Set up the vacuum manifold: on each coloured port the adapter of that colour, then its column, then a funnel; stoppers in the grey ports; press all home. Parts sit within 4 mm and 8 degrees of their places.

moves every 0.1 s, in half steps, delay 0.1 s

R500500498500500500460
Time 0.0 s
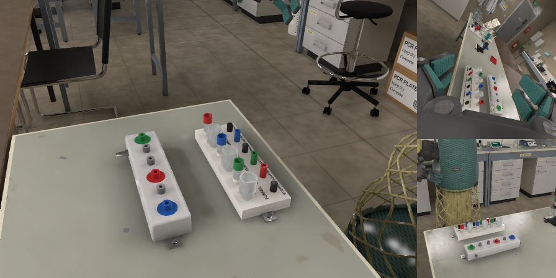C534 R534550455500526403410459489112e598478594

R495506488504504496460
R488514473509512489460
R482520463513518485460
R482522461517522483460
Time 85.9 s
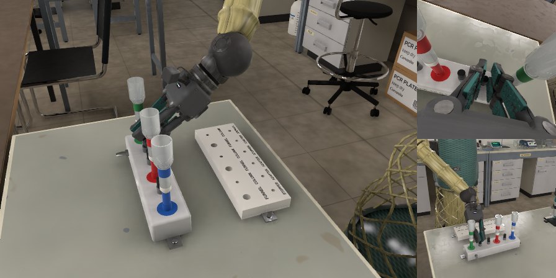C534 R469601404427563475467500595012e547491504

R500502498
R500498498
R500496498
hold
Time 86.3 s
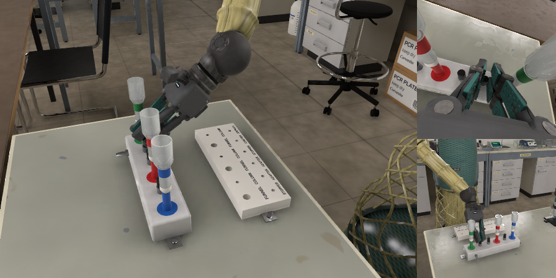C534 R468601404428564475467500595012e547490504

hold
R502498498500500500514
R502500498
hold
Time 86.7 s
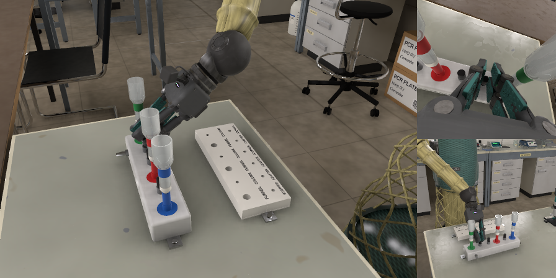C534 R468601403428564475467500595017e547490504

R502500502
R512492505
R529482510
R545472516e517466521
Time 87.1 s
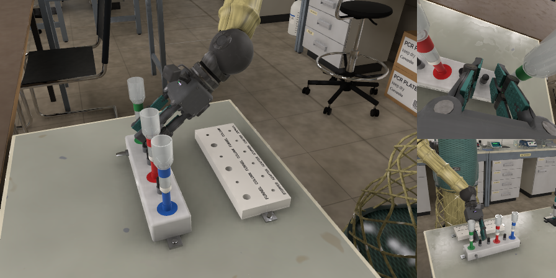C534 R470600404428564475467500595027e548489505

R555468519e519460525
R555470519e519464525
R547474515
R529486508
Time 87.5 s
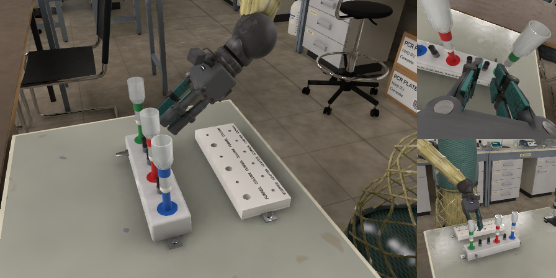C534 R482593408428564475467500594027e551481510

hold
hold
hold
R516482507500500500540
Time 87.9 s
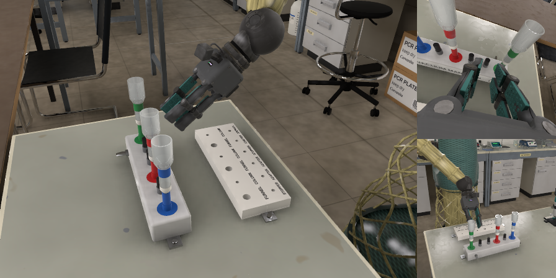C534 R484592409428564475467500595027e553479512

R535462512500500500540
R545450516500500500540
R545452516500500500540
R539458514500500500540
